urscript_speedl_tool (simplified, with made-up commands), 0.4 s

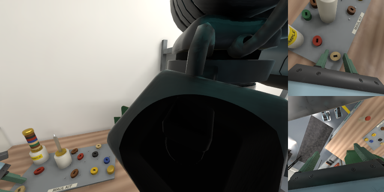R 56 150 88, 0 100 0, -93 0 36, 110. L -517 486 240, 45 86 24, 47 0 -88, 45. Base. Camera 524, 0 34 94, 100 0 0

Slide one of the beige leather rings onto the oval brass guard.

right: speedl(in_tool([0.000, 0.000, 0.000, 0.00, 0.00, 0.00]), a=5)
right: rq_move(0)
left: speedl(in_tool([-0.014, 0.000, 0.025, 0.00, 0.00, 0.00]), a=5)
left: rq_move(150)
set_base([0.000, 0.000, 0.000])
